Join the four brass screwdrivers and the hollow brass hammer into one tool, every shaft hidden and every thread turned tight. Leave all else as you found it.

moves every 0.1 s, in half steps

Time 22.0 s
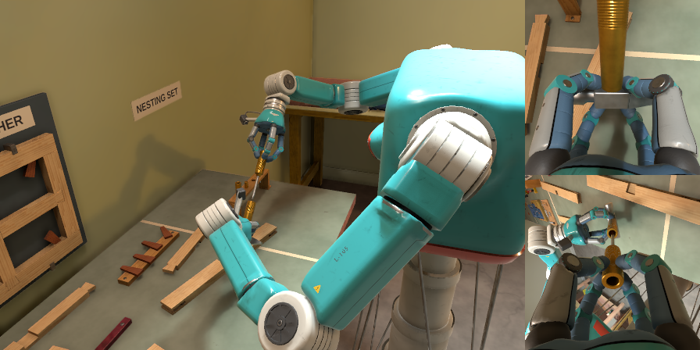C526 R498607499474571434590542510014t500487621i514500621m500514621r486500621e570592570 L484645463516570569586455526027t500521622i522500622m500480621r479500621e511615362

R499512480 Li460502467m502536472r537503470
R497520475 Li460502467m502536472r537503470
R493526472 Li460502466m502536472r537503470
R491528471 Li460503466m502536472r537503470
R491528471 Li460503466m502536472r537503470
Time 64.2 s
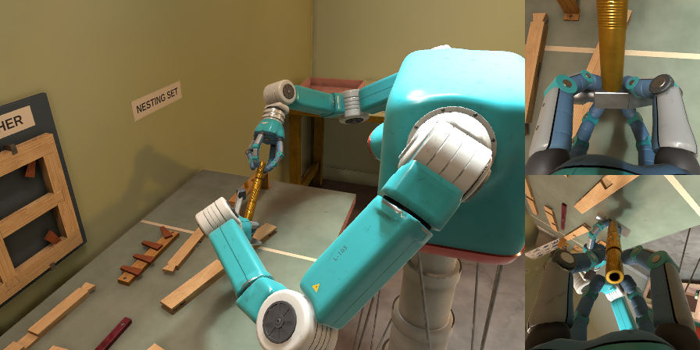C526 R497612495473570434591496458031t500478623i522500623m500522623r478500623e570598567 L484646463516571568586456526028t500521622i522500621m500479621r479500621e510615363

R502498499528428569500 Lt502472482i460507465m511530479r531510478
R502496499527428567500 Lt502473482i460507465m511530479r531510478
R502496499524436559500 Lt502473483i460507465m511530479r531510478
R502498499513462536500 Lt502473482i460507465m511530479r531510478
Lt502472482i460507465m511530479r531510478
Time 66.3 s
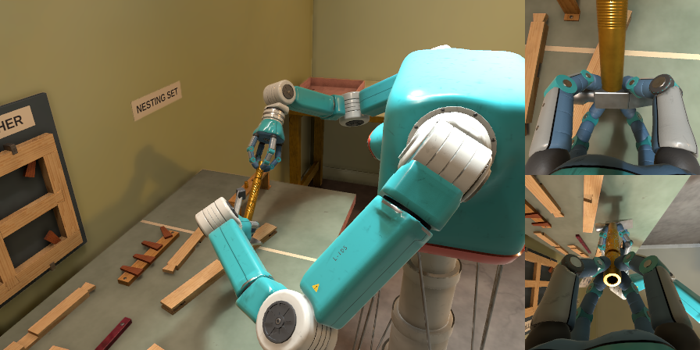C526 R496612496473570434544448427011t500488622i512500621m500513622r487500621e570600565 L484646463516571568586456526028t500521622i522500621m500479621r479500621e510615363

R502498499474574431500 Lt502473482i460507465m511530479r531510478
R502496499474574431500 Lt502473482i460507465m511530479r531510478
R502496499472574431500 Lt502473482i460507465m511530479r531510478
R503496501472574431500 Lt502473482i460507465m511530479r531510478
R503496501474574431500 Lt502473482i460507465m511530479r531510478
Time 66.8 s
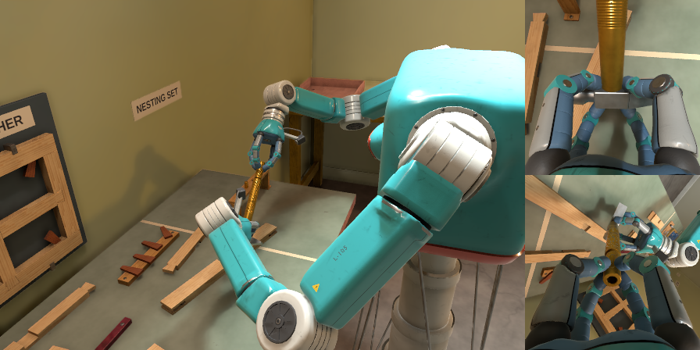C526 R496612496473570434453430446011t500488622i512500621m500513622r487500621e571602564 L484646463516571568586455526028t500521622i522500621m500479621r479500621e510615363

R502496499474574431500 Lt502473482i460507465m511530479r531510478
R502496499472574431500 Lt502473482i460507465m511530479r531510478
R503496501472574431500 Lt502473482i460507465m511530479r531510478
R503496501474572431500 Lt502473482i460507465m511530479r531510478
R502496499474572431500 Lt502473482i460507465m511530479r531510478
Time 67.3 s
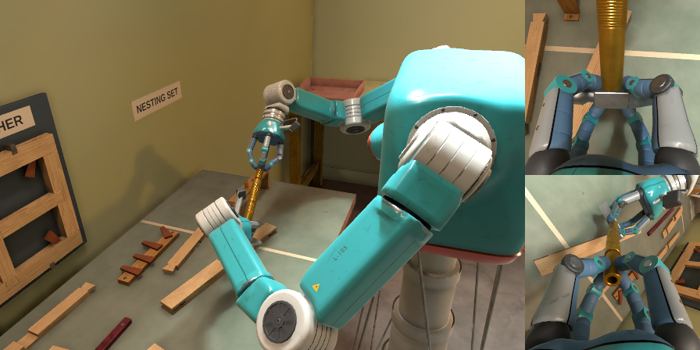C526 R497612496473570434404476514011t500488622i512500621m500513622r487500621e570604562 L484646463516571568586456526028t500521622i522500621m500479621r479500621e510615363

R502498499472574431500 Lt502473482i460507465m511530479r531510478
R502498499472574431500 Lt502473482i460507465m511530479r531510478
R504496500474572431500 Lt502473482i460507465m511530479r531510478
R502496499474574431500 Lt502473482i460507465m511530479r531510478
R502496499474574432500 Lt502472482i460507465m511530479r531510478
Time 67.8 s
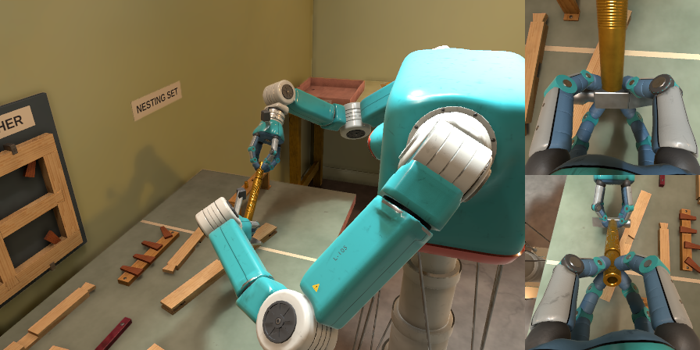C526 R496612496474570434450549571011t500488621i512500621m500513622r487500621e570607559 L484646463516571568586456526028t500521622i522500621m500479621r479500621e510615363

R503496501474574432500 Lt502473482i460507465m511530479r531510478
R502496499476564441500 Lt502473482i460507465m511530479r531510478
R502496499485536465500 Lt502473482i460507465m511530479r531510478
R503496501495512489500 Lt502472482i460507465m511530479r531510478
Lt502472482i460507465m511530479r531510478
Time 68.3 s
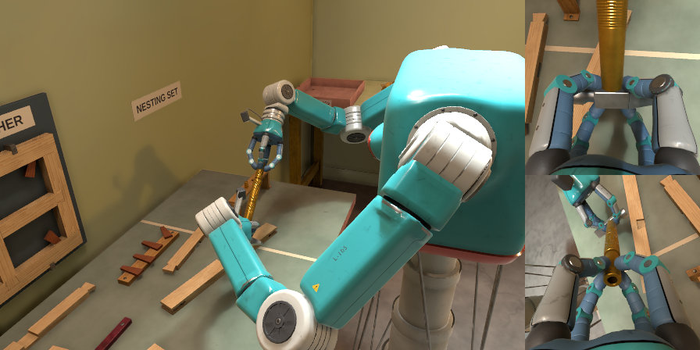C526 R496612496473570434508570571011t500488621i512500621m500513622r487500621e570609556 L484646463516571568586456526028t500521622i522500621m500479621r479500621e510615363

Lt502473482i460507465m511530479r531510478
Rt500512493i483500490m499482489r518500489 Lt502473482i460507465m511530479r531510478
R502496499502496504500t500503499i496500498m500495498r505500498 Lt502473482i460507465m511530479r531510478
R502496499504490509500t500499500i501500500m500501500r499500500 Lt502473482i460507465m511530479r531510478
R504496498509478520500t500498500i502500500m500502500r498500500 Lt502472482i460507465m511530479r531510478
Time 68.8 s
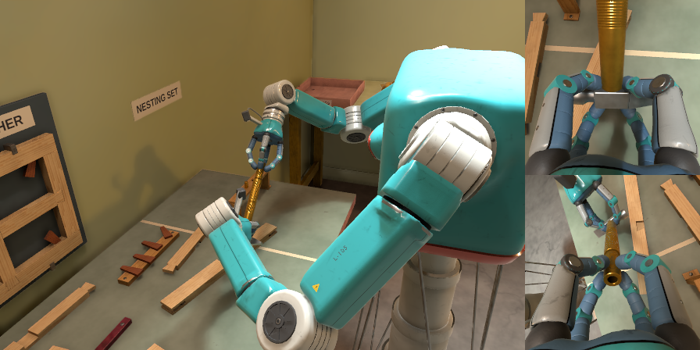C526 R496612496473570434500569573015t500486622i514500622m500515622r485500622e570609556 L484646463516571568586456526028t500521622i522500621m500479621r479500621e510615363

R504498498515462535500t500497500i503500500m500503500r497500500 Lt502472482i460507465m511530479r531510478
R502498499521444554500t500495500i505500500m500505500r495500500 Lt502473482i460507465m511530479r531510478
R503498501526430568500t500493500i507500500m500507500r493500500 Lt502473482i460507465m511530479r531510478
R502496499527424571500t500494501i506500501r494500501 Lt502473482i460507465m511530479r531510478
R502496499530422572500t500496501i505500501m500504501 Lt502472482i460507465m511530479r531510478
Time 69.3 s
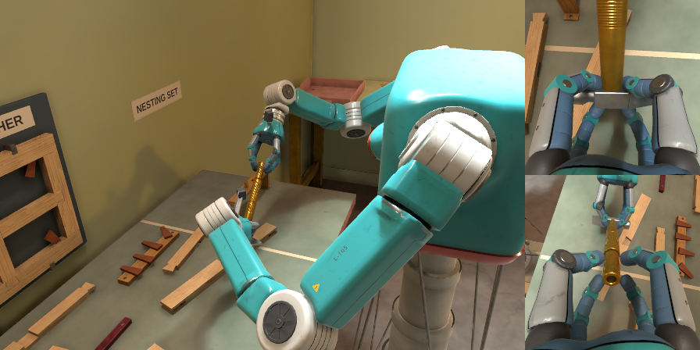C526 R496612496473570434428531562030t500478623i521500622m500522622r478500622e571606559 L484646463516571568586456526028t500521622i522500621m500479621r479500621e511615363

R502498499530422572500 Lt502472482i460507465m511530479r531510478
R504498498528422573500 Lt502473482i460507465m511530479r531510478
R504498498528424573500t500499500 Lt502473482i460507465m511530479r531510478
R502496499528422573500 Lt502473482i460507465m511530479r531510478
R503496501530422572500 Lt502472482i460507466m511530480r531510479
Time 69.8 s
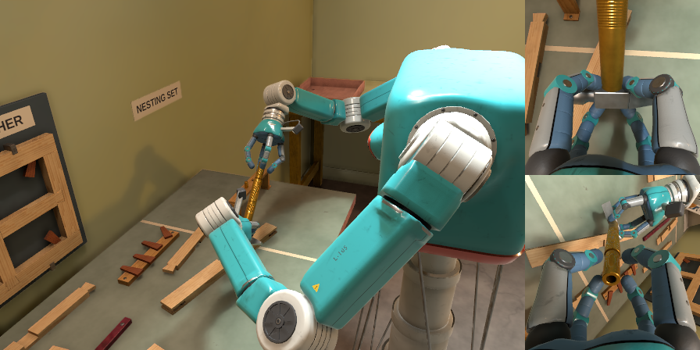C526 R496612496474570434408460495033t500477623i523500623m500523623r477500623e571603562 L484646463516571568586456526028t500521622i522500621m500479621r479500621e510615363

R503496501530424572500 Lt502472482i460507466m511530480r531510479
R502496499528424573500 Lt502473482i460507465m511530479r531510478
R502498499527424571500 Lt502473482i460507465m511530479r531510478
R502498499529424570500 Lt502472482i460507465m511530479r531510478
R502498499530422572500 Lt502472482i460508466m511530480r531510479
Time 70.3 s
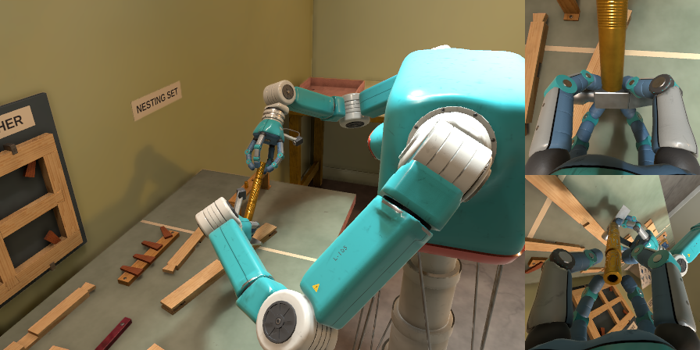C526 R496612496473570434468429437033t500477623i523500623m500523623r477500623e570600565 L484646463516571568586456526028t500521622i522500621m500479621r479500621e510615363

R502496499528422573500 Lt502473482i460507465m511530479r531510478
R502496499528424573500 Lt502473482i460507465m511530479r531510478
R502496499528422573500 Lt502472482i460508465m511530479r531510478
R504498498528422573500 Lt502472482i460508466m511530480r531510479
R502498499528424573500 Lt502473482i460508465m511530479r531510478
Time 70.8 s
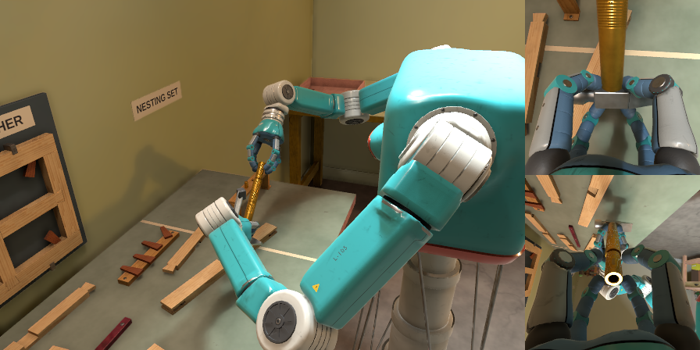C526 R496612496474570434570466437033t500477623i523500623m500523623r477500623e570598566 L484646463516571568586456526028t500521622i522500621m500479621r479500621e510615363

R504496500528424573500 Lt502473482i460508465m511530479r531510478
R504496500528422573500 Lt502472482i460508465m511530479r531510478
R502498499530424572500 Lt502472482i460508466m511530480r531510479
R500498500530424572500 Lt502473482i460508465m511530479r531510478
R502496499524432564500 Lt502473482i460508465m511530479r531510478
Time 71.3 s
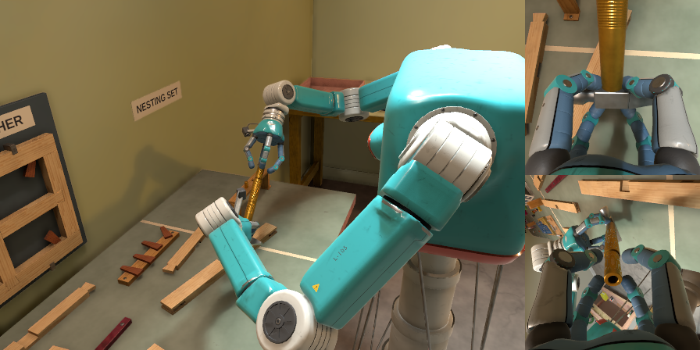C526 R496612496474570434593536501033t500477623i523500623m500523623r477500623e570597568 L484646463516571568586456526028t500521622i522500621m500479621r479500621e510615363

R502496499514462538500 Lt502472482i460508465m511530479r531510478
Lt502472482i460508466m511530480r531510479
Lt502473482i460508465m511530479r531510478
R502498499500500500500 Lt502473483i460508466m511530480r531510479
Lt502472482i460508466m511530480r531510479
Lt502472482i460508466m511530480r531510479
R504496498t500506500i495500500m500494500r505500500 Lt502472482i460508466m511530480r531510479
R504496500498502496500t500512500i489500500m500488500r511500500 Lt502473482i460508465m511530479r531510478
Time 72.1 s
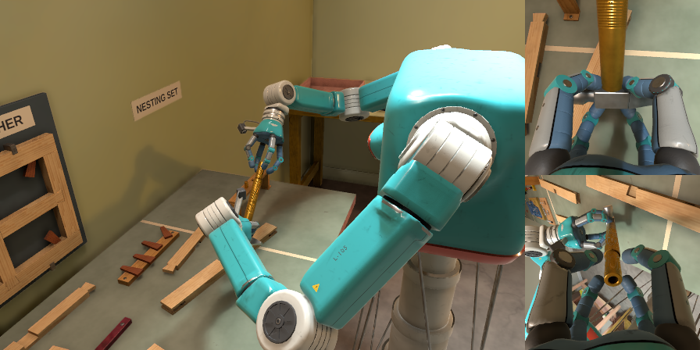C526 R496612496473570434588545512031t500478623i522500623m500522623r478500623e570596568 L484646463516571568586456526028t500521622i522500621m500479621r479500621e510615363

R503496501497506495500i489500500r511500500 Lt502473482i460508465m511530479r531510478
R503496501497512488500t500504498i493500497m500492496r507500497 Lt502472482i460508466m511530480r531510479
R504496498491524477500t500511494i483500491m500482490r517500491 Lt502472482i460508466m511530480r531510479
R501498497483546459500t500518488i475500483m500473481r526500482 Lt502473482i460508465m511530479r531510478
R501498497477564442500t500521487i473500481m500471480r528500480 Lt502473483i460508466m511530480r531510479
